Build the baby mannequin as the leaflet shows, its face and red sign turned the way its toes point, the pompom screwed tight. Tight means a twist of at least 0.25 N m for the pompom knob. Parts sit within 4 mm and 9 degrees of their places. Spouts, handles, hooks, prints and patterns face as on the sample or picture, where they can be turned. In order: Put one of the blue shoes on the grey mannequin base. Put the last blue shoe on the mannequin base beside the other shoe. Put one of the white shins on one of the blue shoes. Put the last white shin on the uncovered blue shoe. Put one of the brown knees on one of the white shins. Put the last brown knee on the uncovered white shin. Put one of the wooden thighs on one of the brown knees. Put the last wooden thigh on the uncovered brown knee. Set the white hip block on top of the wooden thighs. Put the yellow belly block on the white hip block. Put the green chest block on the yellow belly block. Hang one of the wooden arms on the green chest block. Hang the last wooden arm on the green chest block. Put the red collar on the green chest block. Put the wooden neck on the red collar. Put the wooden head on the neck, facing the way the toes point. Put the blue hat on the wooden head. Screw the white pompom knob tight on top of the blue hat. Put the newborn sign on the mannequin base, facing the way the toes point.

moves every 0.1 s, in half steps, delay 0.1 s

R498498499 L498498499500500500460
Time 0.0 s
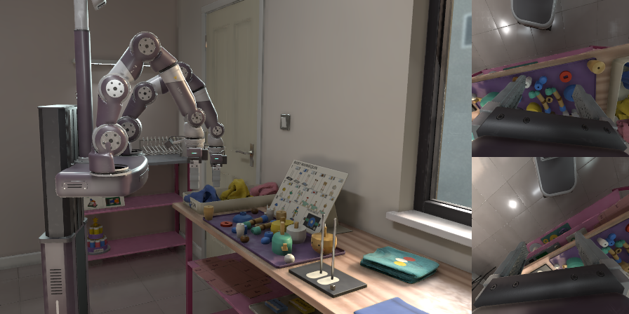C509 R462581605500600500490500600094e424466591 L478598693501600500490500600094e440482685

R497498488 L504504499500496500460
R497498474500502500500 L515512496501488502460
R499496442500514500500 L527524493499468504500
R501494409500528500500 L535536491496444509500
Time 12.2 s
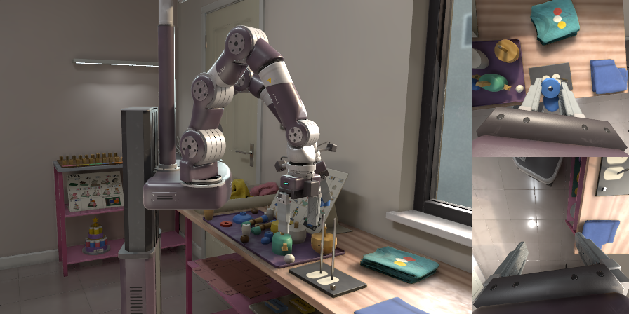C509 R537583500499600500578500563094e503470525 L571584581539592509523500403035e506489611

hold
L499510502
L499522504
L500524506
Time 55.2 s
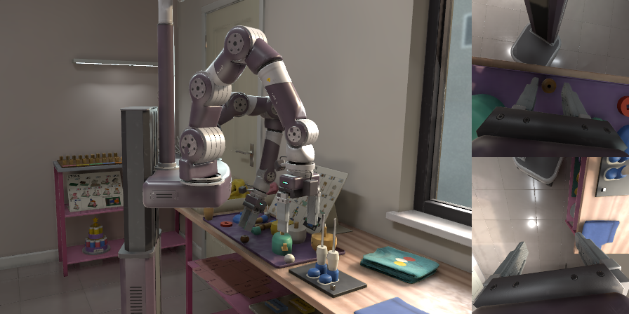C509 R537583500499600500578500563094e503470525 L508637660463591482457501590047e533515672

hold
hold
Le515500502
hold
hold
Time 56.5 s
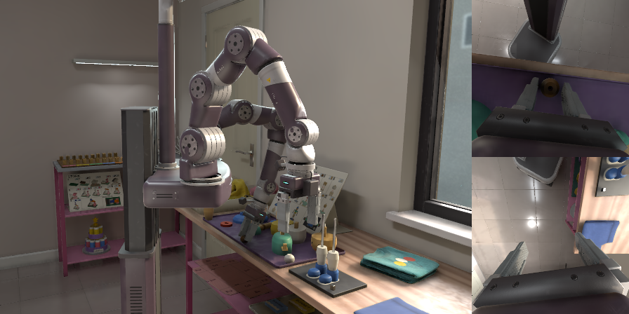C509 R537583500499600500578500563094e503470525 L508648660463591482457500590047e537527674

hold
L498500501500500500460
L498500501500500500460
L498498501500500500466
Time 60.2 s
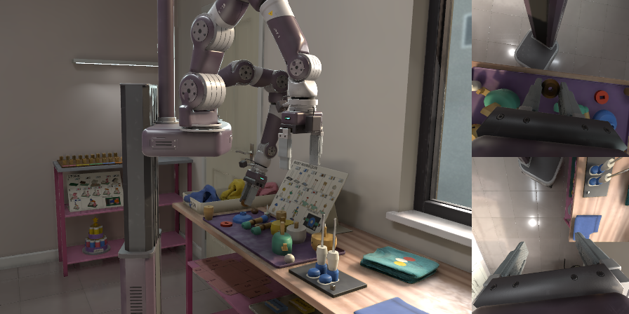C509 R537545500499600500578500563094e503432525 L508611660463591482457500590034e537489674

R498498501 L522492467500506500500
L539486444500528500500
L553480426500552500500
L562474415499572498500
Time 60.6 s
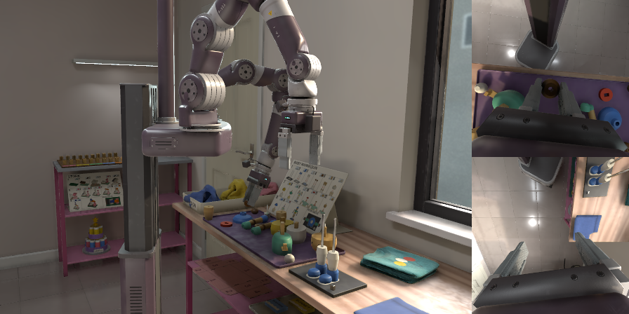C509 R537545500499600500578500563094e503432525 L514609652461591488469500595034e542487655

L562472415498582499500
L558474421498586501500
L559474426498590501500
L559474433498592501500
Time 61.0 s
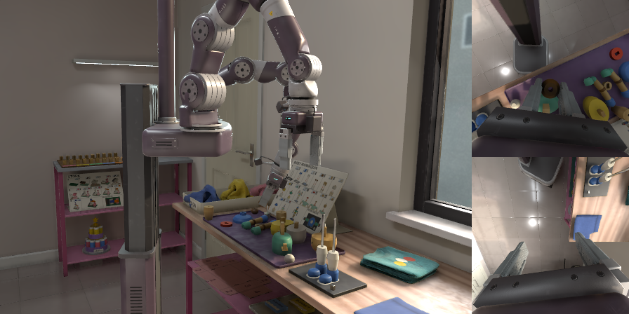C509 R537545500499600500578500563094e503432525 L527604634460591511527500596034e542482626

L559474433498594501500
L559476433500596500500
L559476433499594498500
L557476435499592498500
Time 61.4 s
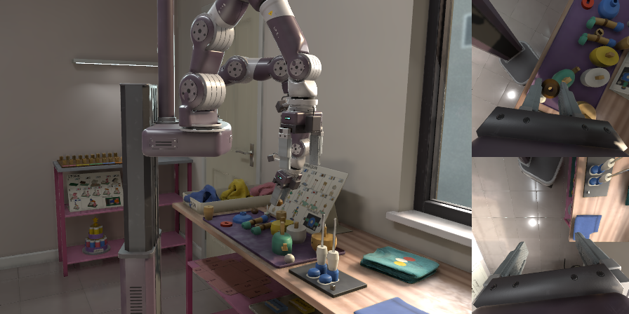C509 R537545500499600500578500563094e503432525 L540599620476591534581500558034e535479607

L561476432499594498500
L560476430500592500500
L561476426500592500500
L565478419498592501500
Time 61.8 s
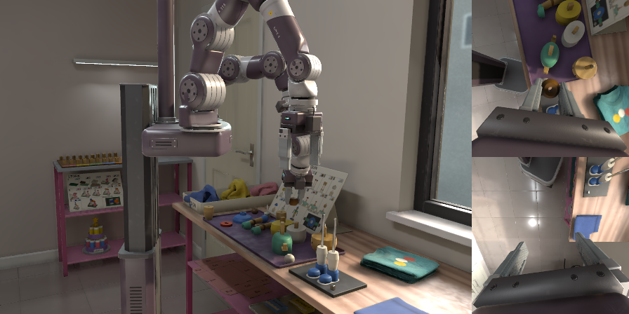C509 R537545500499600500578500563094e503432525 L553594605502591541600500495034e528478596

L566480414498590499500
L569482409499588498500
L570484405499584498500
L567492408498570499500
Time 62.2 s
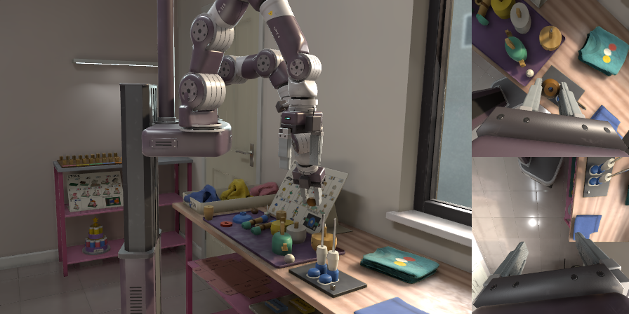C509 R537545500499600500578500563094e503432525 L567590586526591533577501436034e524478591

L559500418498554499500
L539512444498530499500
L521518472
L506514492
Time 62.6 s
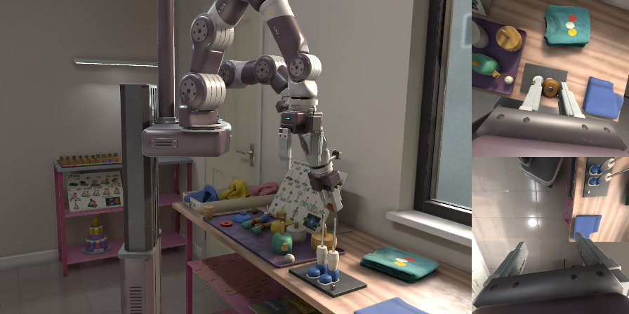C509 R537545500499600500578500563094e503432525 L578591571536591522552500415034e525485588

L500504500498500501500
hold
hold
hold
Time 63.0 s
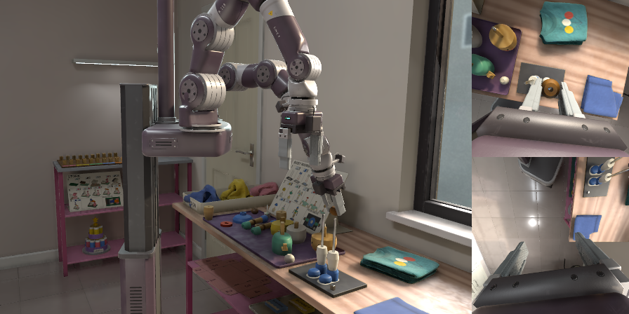C509 R537545500499600500578500563094e503432525 L578592571536591521552500414034e525486588

hold
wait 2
L497498505
hold
hold
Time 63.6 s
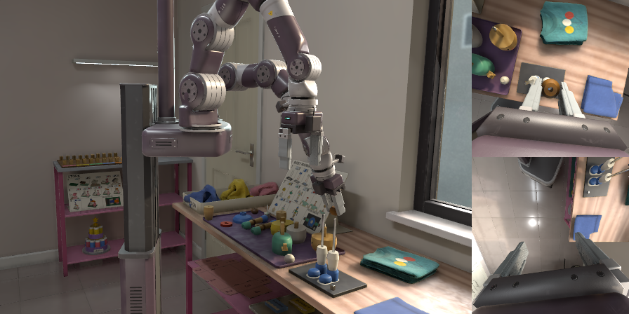C509 R537545500499600500578500563094e503432525 L578592571535591521552500415034e525486588

hold
L497506503
L495516503498500499500
L497524503
L497530503
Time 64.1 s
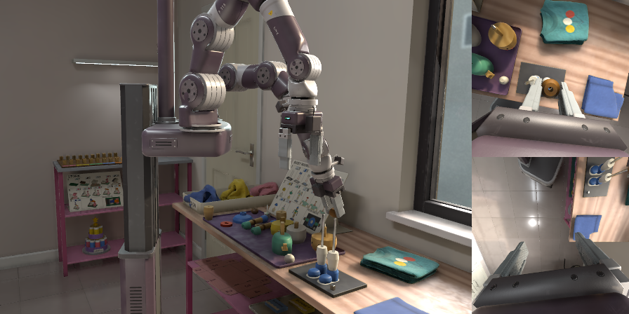C509 R537545500499600500578500563094e503432525 L578595571536591521552499415034e525488588

L497546503
L497562503
L497580503
L497588503
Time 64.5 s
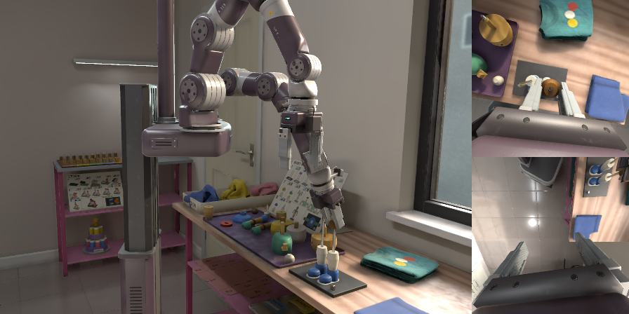C509 R537545500499600500578500563094e503432525 L578607571536591521552499415034e526500588

L497578503
L497560503
R497498503 L497542503
L497528503
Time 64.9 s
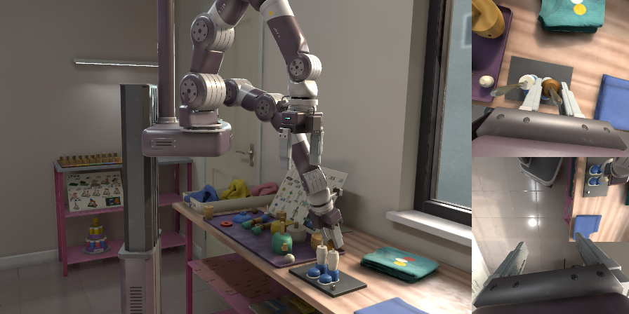C509 R537545500499600500578500563094e503432525 L578621571536591520552499415034e525514588

L497514503
hold
hold
hold
L497498503500500500513
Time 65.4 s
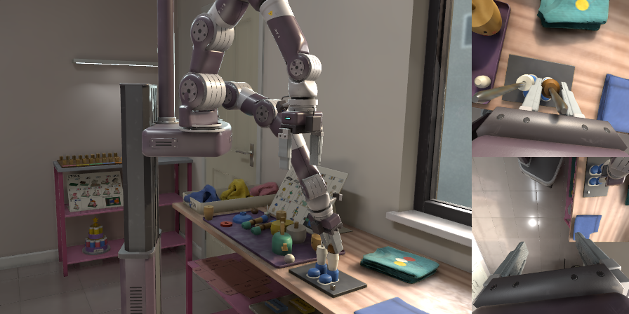C509 R537545500499600500578500563094e503432525 L578623571536591520552499415034e525517589

hold
hold
hold
hold
hold
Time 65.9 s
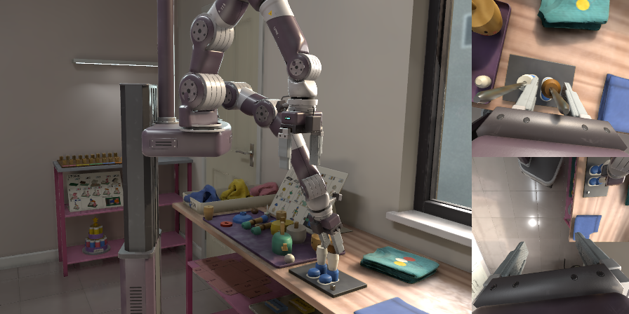C509 R537545500499600500578500563094e503432525 L578623571536591520552499415047e525517589

hold
L499480502
L499460502
L499424502
L497398503
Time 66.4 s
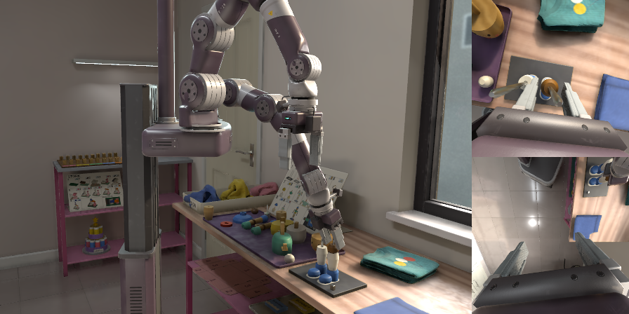C509 R537545500499600500578500563094e503432525 L578615571536591520552498415047e526508588

L496386501
L495394505
L492416523
L487442545
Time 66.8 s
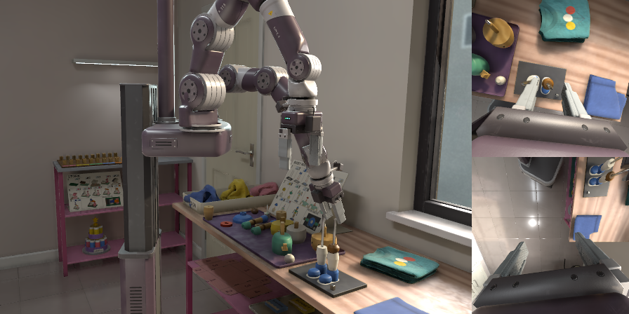C509 R536545500499600500578500563094e503432525 L578594572536591520552498414047e525487589

L478468582502494499500
L469484616502490499497
Re499500498 L460496632502488501500e520458551
L458504639501484502500
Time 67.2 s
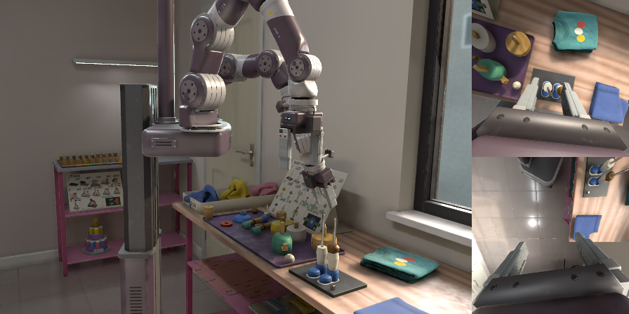C509 R537545500499600501578500563094e503432525 L572590593535591522556498417044e527475598

L459512641500482500500
L458516639502482499500
L456518640502480501500
L458520639502478501500
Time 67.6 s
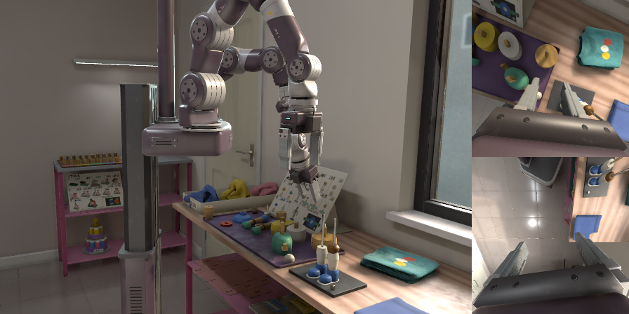C509 R537545500499600501578500563094e503432525 L564593621532591526566499425044e530474613

L458524639502476499500
L459524641502476499500
L459524641502476499500
L460526639502476499500e507524604
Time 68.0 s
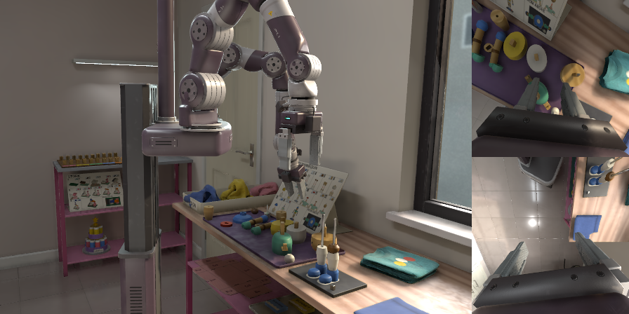C509 R537545500499600501578500563094e503432525 L556598649527591531577499437044e531477632

L458528637502474499500e508528610
Re501502502 L458528637502474499500e499530612
L459528635502476499500
L460528637502476499500
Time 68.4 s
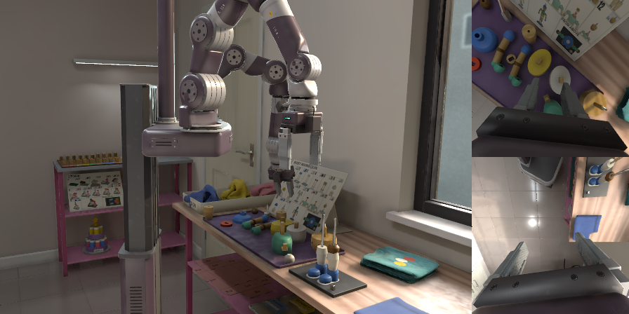C509 R537545500499600500578500563094e503432525 L548605677521591535587499451044e531483655

L458530637502476499500
L460530637502476499500
L460532637502476499500
L460532637502476499500
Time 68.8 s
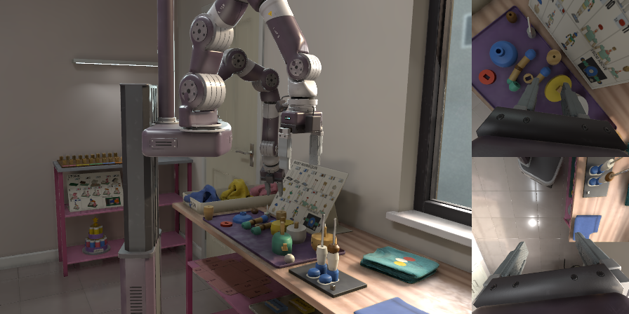C509 R537545500499600500578500563094e503432525 L540611705515591538594499466044e524490678

L460532632502478501500
L460534632502478501500
L460536637502480499500
L461538634502482499500
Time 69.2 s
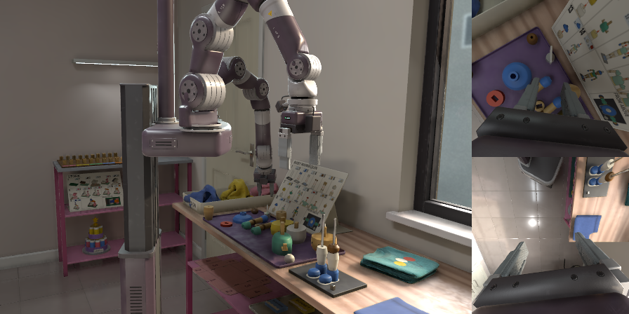C509 R537545500499600500578500563094e503432525 L532619733508591540598499481044e515499695

L460542632504484499500
L462546624502486499500
L468552608502488499500
L476552583
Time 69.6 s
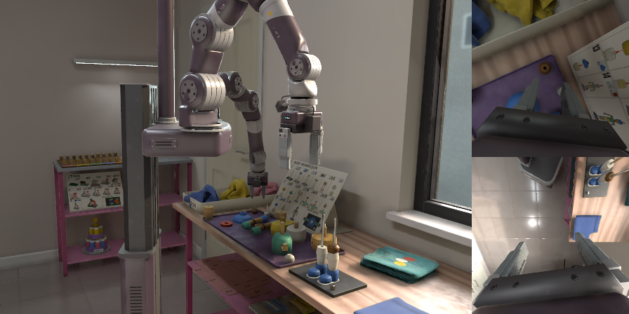C509 R537545500499600500578500563094e503432525 L524628758504591541600499491044e507513709

L487544551
L496530524
L500516508
L499506502502498499500
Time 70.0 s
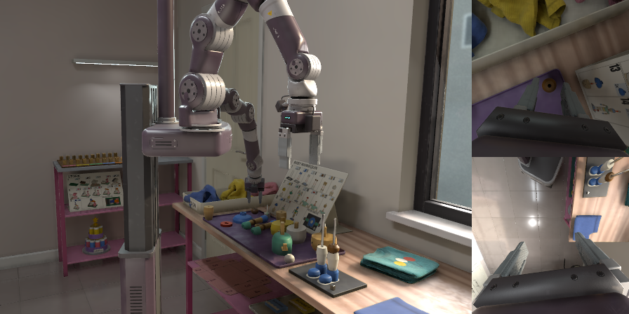C509 R537545500499600500578500563094e503432525 L522636764504591541600499492044e504523710

hold
hold
L500498500
hold
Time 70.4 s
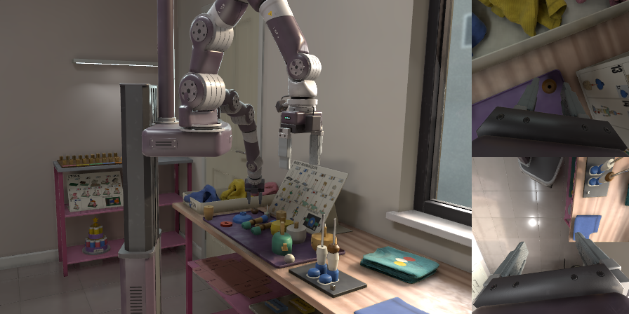C509 R537545500499600500578500563094e503432525 L522636765504591542600499492044e504523710

hold
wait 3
L499498496
hold
hold
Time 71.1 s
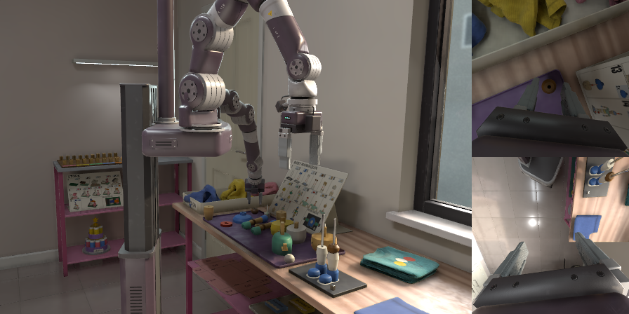C509 R537545500499600500578500563094e503432525 L523636764504591542600499492044e505523710

hold
L499514498
L499530498
L499544498
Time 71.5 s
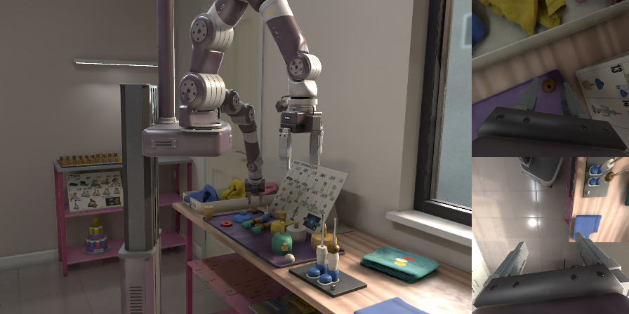C509 R537545500499600500578500563094e503432525 L523638764504591542600499492044e504527709

L500546500
L498538501
L500526500
L500512500
